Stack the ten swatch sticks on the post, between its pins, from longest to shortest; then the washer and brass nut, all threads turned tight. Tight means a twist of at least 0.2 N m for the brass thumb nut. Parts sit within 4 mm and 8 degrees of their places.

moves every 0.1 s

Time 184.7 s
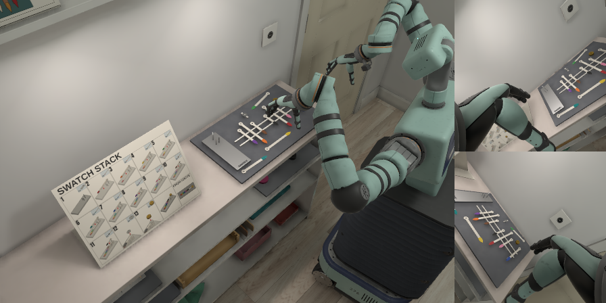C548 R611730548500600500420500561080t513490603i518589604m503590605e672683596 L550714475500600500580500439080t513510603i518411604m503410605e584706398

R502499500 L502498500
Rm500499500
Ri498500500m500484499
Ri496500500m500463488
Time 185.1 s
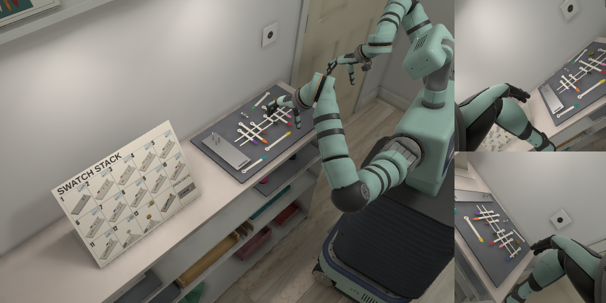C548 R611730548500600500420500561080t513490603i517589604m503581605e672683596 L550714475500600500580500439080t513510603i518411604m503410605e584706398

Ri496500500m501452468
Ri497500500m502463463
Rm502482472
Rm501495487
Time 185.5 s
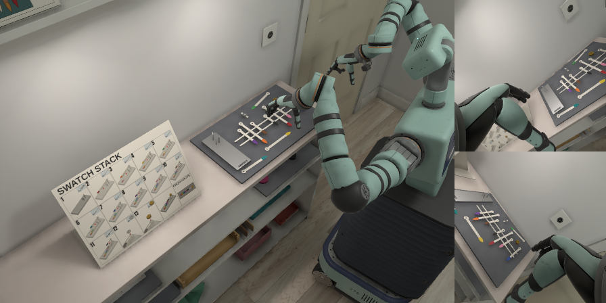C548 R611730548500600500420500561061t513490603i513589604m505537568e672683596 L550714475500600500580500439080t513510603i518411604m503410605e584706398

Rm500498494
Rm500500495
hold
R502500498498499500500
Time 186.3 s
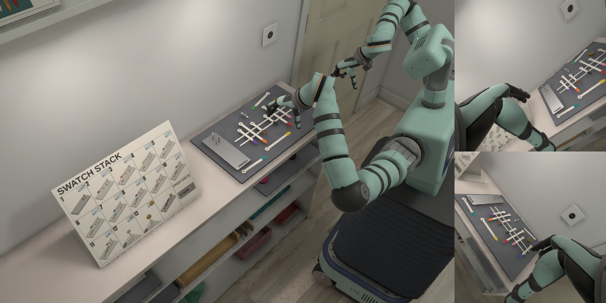C548 R613734542506598483418514556061t513489603i513589604m505537562e672686599 L550714475500600500580500439080t513510603i518411604m503410605e584706398

R511507476478497494500e500517512
R513505472473497493500e501520513
R514500468469498491500e502521514
R516493466464499490500e503526515
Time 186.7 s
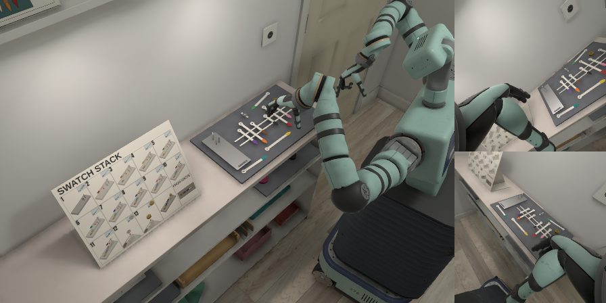C548 R619735528517582445420544541061t513489603i513589604m505537562e672693603 L550714475500600500580500439080t513510603i518411604m503410605e584706398

R517484465459501489500e505529516
R516474466455504487500e506530516
R512461472452507486500e508531515
R507451481448510483500e511533515
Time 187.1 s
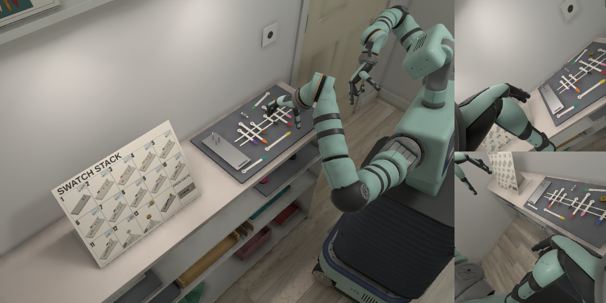C548 R624720512521525405433574504061t513489603i513589604m505537562e675704610 L550714475500600500580500439080t513510603i518411604m503410605e584706398

R500442494445513480500e514536516
R492438511444517477500e516537514
R482439530442519474500e518539513
R474445549442521472500e520539511
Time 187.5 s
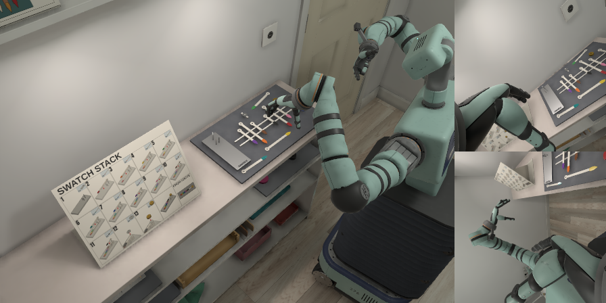C548 R617691520489443419455575453061t513489603i513589604m505537562e682718616 L550714475500600500580500439080t513510603i518411604m503410605e584706398

R468460567442523468500e522539509
R465479581442525466500
R465502591444526464500
R471525594446526462500e527533503
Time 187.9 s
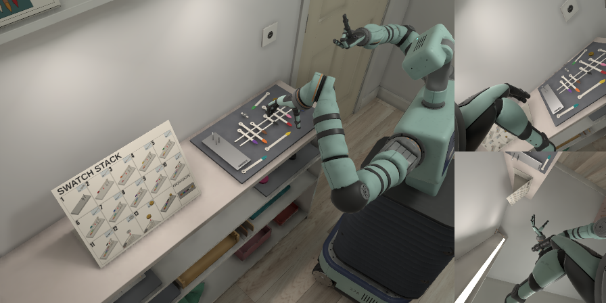C548 R601685560434425497460539417061t513489603i513589604m505537562e694731619 L550714475500600500580500439080t513510603i518411604m503410605e584706398

R482546593447526461500e528532500
R495561589450526461500e530529499
R510566586451525463500e532527497 L502499499
R524567579453524466500e533525495
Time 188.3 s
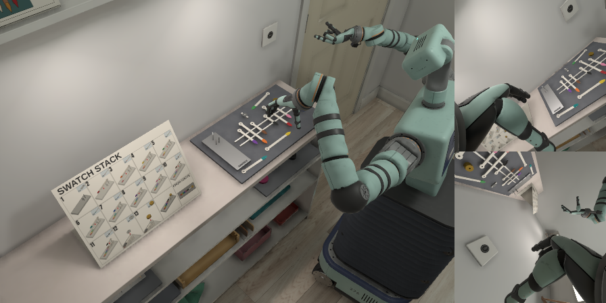C548 R600714600420493560440502420061t513489603i513589604m505537562e708744618 L550714475500600500580500439080t513510603i518411604m503410605e583707398

R537564568456523469500e534521493
R548561554458521471500e534518491
R555555539460518473500e533514490
R558547525464515474500e531509490
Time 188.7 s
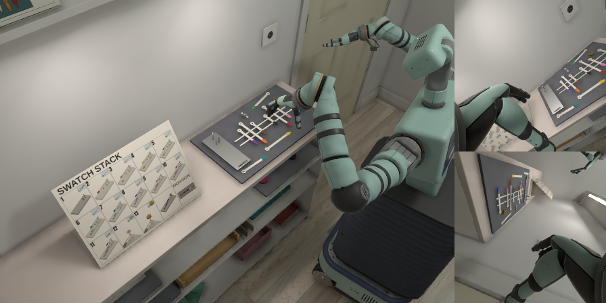C548 R623742621449561561418489444061t513489603i513589604m505537562e724752614 L550714475500600500580500439080t513510603i518411604m503410605e583707398

R558538514468512476500e529504490
R556529506472509479500e528501490
R554521500475507482500e526499490
R550514497478505484500e524496491
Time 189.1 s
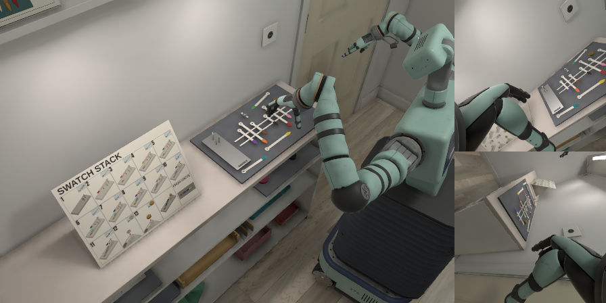C548 R648755622477591534410493458061t513489603i513589604m505537562e737754609 L550714475500600500580500439080t513510603i518411604m503410605e584706398

R545508495481504486500e520494492
R539504493484502488500e517494493
R534501493487501490500e515493494
R528499494490501492500e512493495
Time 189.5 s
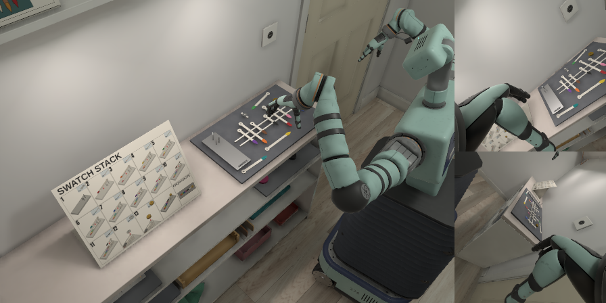C548 R664758618492599513408497461061t513489603i513589604m505537562e746753605 L550714475500600500580500439080t513510603i518411604m503410605e584706398

R522498495492500493500e509494497
R516498496495500495500e506495498
R510498497497500497500e503497499
hold
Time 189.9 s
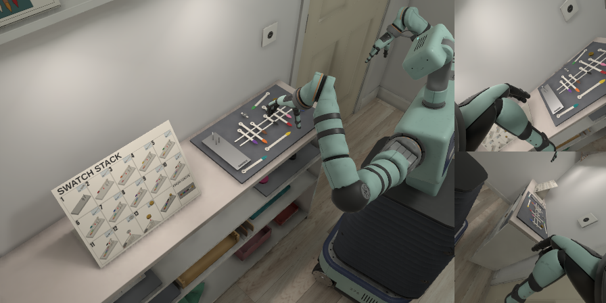C548 R670757617497600506408500461061t513489603i513589604m505537562e749752603 L550714475500600500580500439080t513510603i518411604m503410605e584706398

hold
hold
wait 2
R502497499
hold
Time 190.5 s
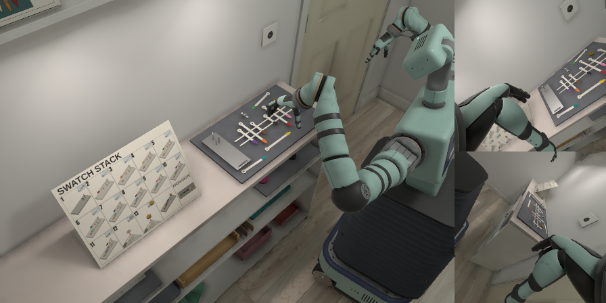C548 R670757617498600506408500461061t513489603i513589604m505537562e749751603 L550714475500600500580500439080t513510603i518411604m503410605e584706398

hold
hold
B502503502
B505510507
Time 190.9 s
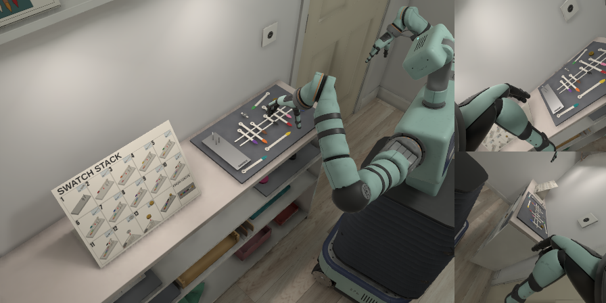C548 R669757617497600506408500461061t513489603i513589604m505537562e748751603 L550713475500600500580500440080t513510603i518411604m503410605e583706398

R499498498 B510520515
B516530522
B520539528
B523545533
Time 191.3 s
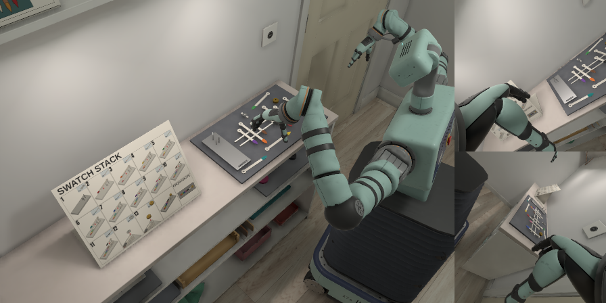C548 R644757607497600506411500454061t513489603i513589604m505537562e728751601 L535714457500600500584500446080t513510603i518411604m503410605e576707385

B526551537
B528556540
B529558541
R500498497500500500500 B529557541
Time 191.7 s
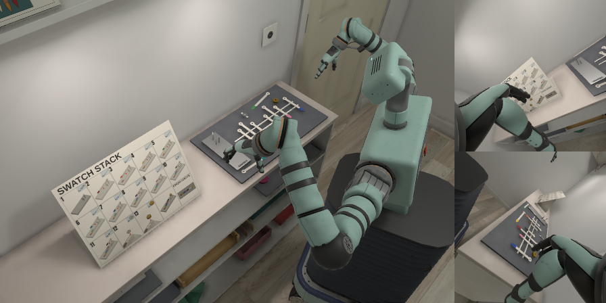C548 R605757588497600505417500444061t513489603i513589604m505537562e690751592 L515714426500600500590500457080t513510603i518411604m503410605e565707360

B528555540
B527552538
B524547534
B520540528
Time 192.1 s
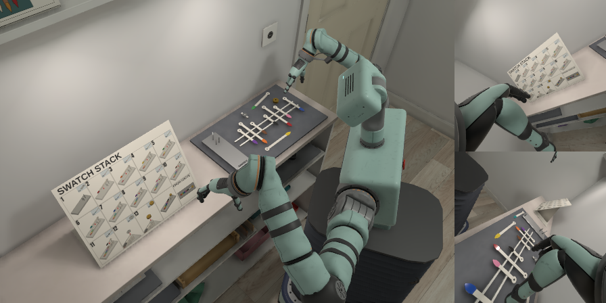C548 R571757567496600505424500435061t513489603i513589604m505537562e654751580 L500714395501600500594500467080t513510603i518411604m503410605e557707335

B516531522
B511521516
B506511509
hold
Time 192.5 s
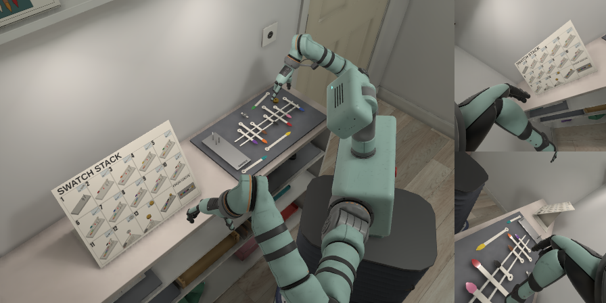C548 R560757558496600505427500432061t513489603i513589604m505537562e639751573 L496714384500600500596500471080t513510603i518411604m503410605e554706324

hold
hold
hold
hold
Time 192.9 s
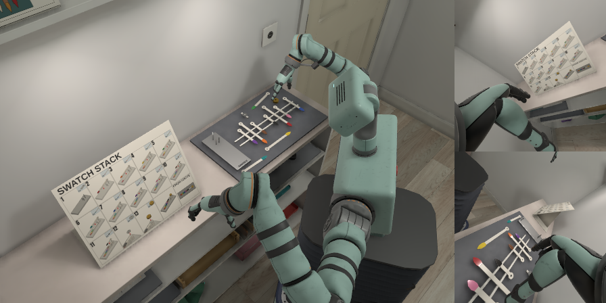C548 R560757559496600504427500432061t513489603i513589604m505537562e639751573 L497714385500600500596500471080t513510603i518411604m503410605e554706324

hold
hold
hold
hold
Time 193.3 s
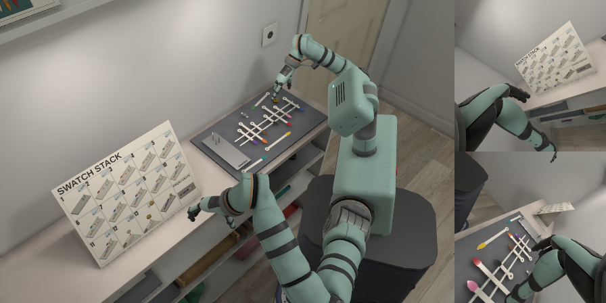C548 R560757559496600504427500432061t513489603i513589604m505537562e639751573 L496714385500600500596500471080t513510603i518411604m503410605e554706324

hold
R501502499t500503501i500498501
R501506499t500511503i500489503m500500498
R501507500t500504501i500496501m500500501
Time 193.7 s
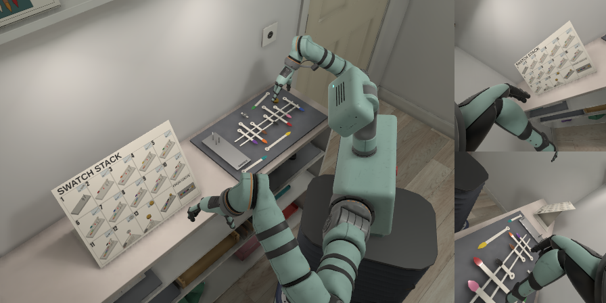C548 R560759559496600504427500432052t513495605i513583606m505537561e639752573 L496714385500600500596500471080t513510603i518411604m503410605e554706324

R501507500t500506502i500494502m500500501
R501507500t500513502i500489502m500500499
R501506500t500502499i499501498m500500501
R501507500i499502498m500500501
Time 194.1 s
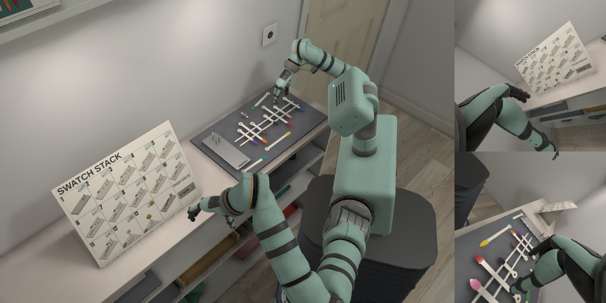C548 R560763559496600504427500432041t513503606i513576607m505537562e640755572 L496714385500600500596500471080t513510603i518411604m503410605e554706324

R501507500t500495497i500506496m500500501
R501507499t500499495i500499494
R501507499t500503494i500497494
R501507500t500504494i500496494
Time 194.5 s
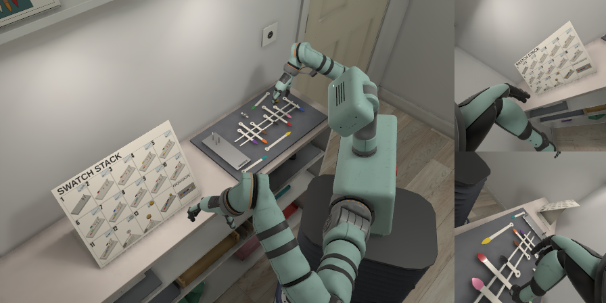C548 R560767559496600504427500432042t513502601i513576600m505537563e640758571 L496714385500600500596500471080t513510603i518411604m503410605e554706324

R501507500t500504494i500497494
R502507500t500505493i500496494
R502507500t500504498i500498500
R501507500t500510499i501491499m500500498
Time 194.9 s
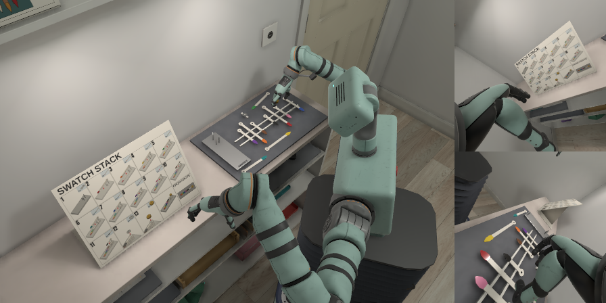C548 R561771559496600504427500432035t513507595i513572596m505537563e641761570 L496714385500600500596500471080t513510603i518411604m503410605e554706324

R500507500t500502497i500496496m500500499e498509497
R501506500t500502496i500498495m500500501e498509497
R501506500t500501496i500501497m500500501
R501507500t500502498i500497499
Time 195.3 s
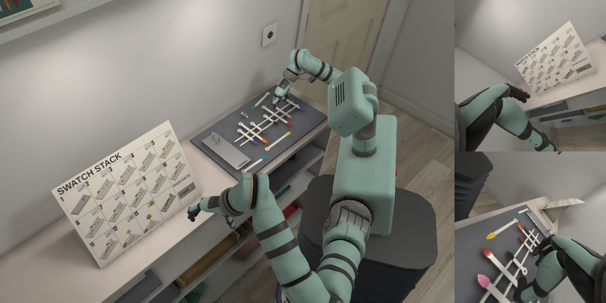C548 R560774559496600504427500432028t513511591i513568592m505537563e641764568 L496714385500600500596500471080t513510603i518411604m503410605e554707324

R501507499t500505499i500495500
R501507499t500506500i500495500
R501507500i501495500
R501507500i501495500
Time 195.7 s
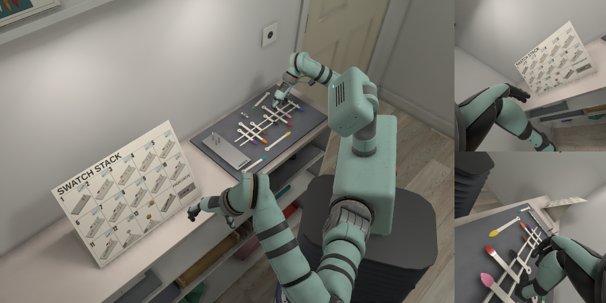C548 R560778559496600504427500432020t513517591i514562592m505537563e641767567 L496714385500600500596500471080t513510603i518411604m503410605e554707324

R501507500t501504500i501495500
R501507500t501507499i500495500
R501506500t500502499i500498499
R501506500t500504498i501492497m500500498
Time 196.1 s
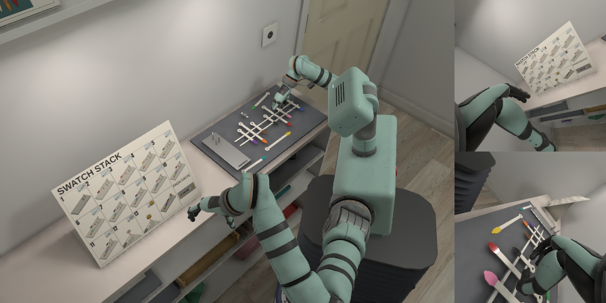C548 R560782559496600504427500432012t514522590i514557591m505537562e641769565 L496714385500600500596500471080t513510603i518411604m503410605e554707324

R501507500t501500500i500496500m499500500
Rt501502500m500500501
Rt501502501m500500501
Rt500504501i500499501
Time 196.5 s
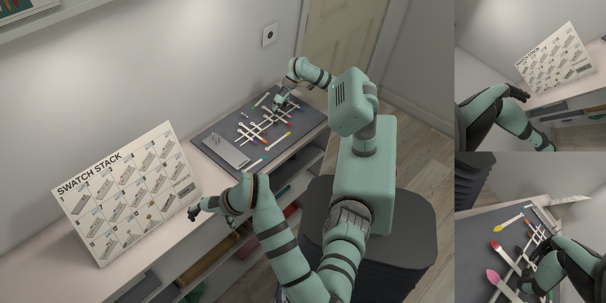C548 R561783560496600504427500432008t515524590i515553592m505536562e642771564 L496714385500600500596500471080t513510603i518411604m503410605e554706324

Rt500504499i501495498m500500499
Rt501510495i502488494m500500497
Rt500500499i500499500m500500501
Rt500499501i499504502m500500501
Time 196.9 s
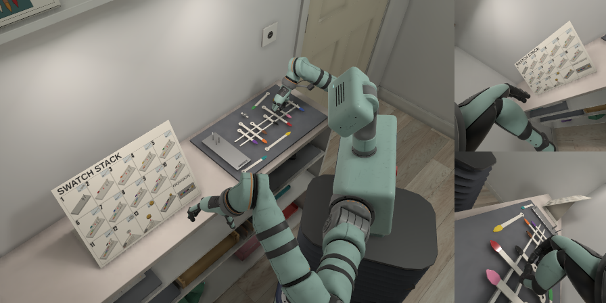C548 R561783560496600504427500432000t515529588i516547589m505536561e642771564 L496714385500600500596500471080t513510603i518411604m503410605e554706324

hold
R501501500
R501508500e498510494
R501516500500501500500
